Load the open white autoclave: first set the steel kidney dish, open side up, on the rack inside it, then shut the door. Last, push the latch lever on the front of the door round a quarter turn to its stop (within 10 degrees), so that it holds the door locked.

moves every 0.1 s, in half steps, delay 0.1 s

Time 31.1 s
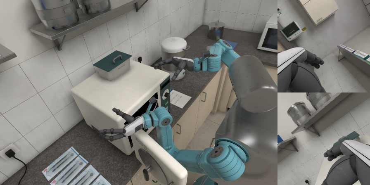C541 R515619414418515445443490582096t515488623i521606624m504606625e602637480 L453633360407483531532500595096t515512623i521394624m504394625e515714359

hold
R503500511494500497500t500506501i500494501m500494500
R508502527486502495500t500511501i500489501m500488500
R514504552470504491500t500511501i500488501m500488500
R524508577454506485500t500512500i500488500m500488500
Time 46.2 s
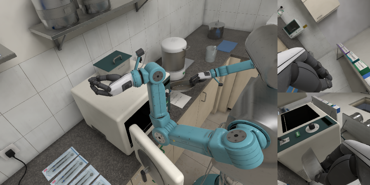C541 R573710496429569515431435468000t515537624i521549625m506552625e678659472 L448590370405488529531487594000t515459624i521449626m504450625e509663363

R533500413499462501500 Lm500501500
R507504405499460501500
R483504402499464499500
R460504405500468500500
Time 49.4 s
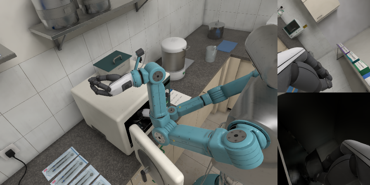C541 R474721437439569539424435495000t518537624i521551626m504550624e591684435 L448590370405488529531486594000t515459624i521449626m504451625e509663364

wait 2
R500500500
hold
Rt504537480
hold
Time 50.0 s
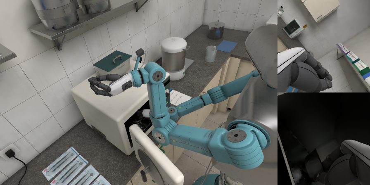C541 R474722437439569539424435495000t518537624i521551626m504550624e591683435 L448590370405488529531486594000t515459624i521449626m504451625e509663363

hold
hold
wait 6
Rt503537480
hold
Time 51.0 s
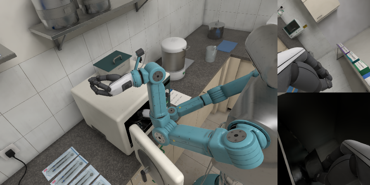C541 R474722437439569539424435495000t517537624i521551626m504550624e591683435 L448590370405488529531486594000t515459624i521449626m504451625e509663363

hold
hold
hold
hold
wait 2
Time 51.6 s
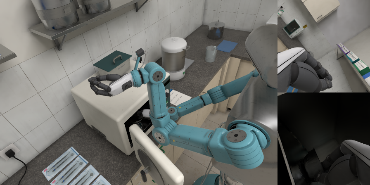C541 R474722437439569539424435495000t516537624i521550626m504551624e591683435 L448590370405488529531486594000t515459624i521449626m504451625e509663363

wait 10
Rt503536480
hold
hold
hold
hold
hold
hold
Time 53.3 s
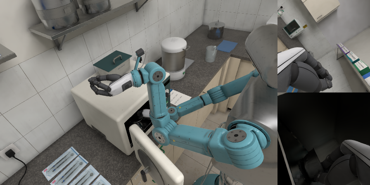C541 R474722437439569539424435495000t516537624i521550626m504551624e591683435 L448590370405488529531486594000t515459624i521449626m504451625e509663363

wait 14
Rt502536480
hold
hold
hold
hold
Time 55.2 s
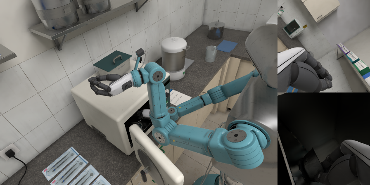C541 R474721437439569539424435495000t515537624i521550626m504552625e591683435 L448590370405488529531486594000t515459624i521449626m504451625e509663363

hold
R500500500
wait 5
Rt502530486i497480491m501491496
Rt500512496i499492497m500496498
Rt500499500i500501500m500501500
hold
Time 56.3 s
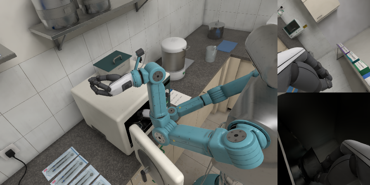C541 R474722437439569539424435495000t514536624i522549625m504552625e591683435 L448590370405488529531486594000t515459624i521449626m504451625e509663363

Rt500500499i500503501m500502500
Rt500500499i500505501m500503500
Rt500497499i500508500m500505500
Rt501491500i500516499m500510500
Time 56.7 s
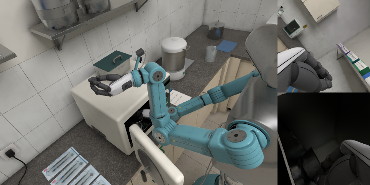C541 R474721437439569539424435495005t515533624i521552626m504555625e591683435 L448590370405488529531486594000t515459624i521449626m504451625e509663363

Rt501487500i500518499m500514500
Rt500492501i500513500
Rt500498500i500506500
hold
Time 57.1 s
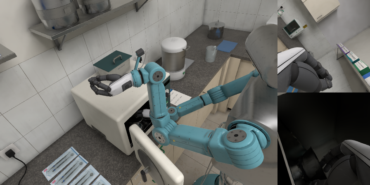C541 R474721437439569539424435495032t515522624i521569626m504569625e591683435 L448590370405488529531486594000t515459624i521449626m504451625e509663363

Rt500501500
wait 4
R506494497
R514486494e513504521
R531478488499498501500e527506539
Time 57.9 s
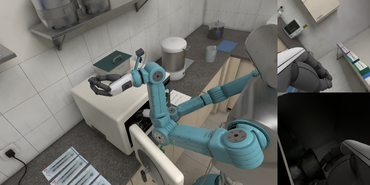C541 R475721437439569539424435495032t515523624i521570625m504570625e591684436 L448590370405488529531486594000t515459624i521449626m504451625e509663363

R548474481496496502500e543512548
R571478479493492504500e567524552
R590488480489488509500e588530552
R600500487488486513500e606536542
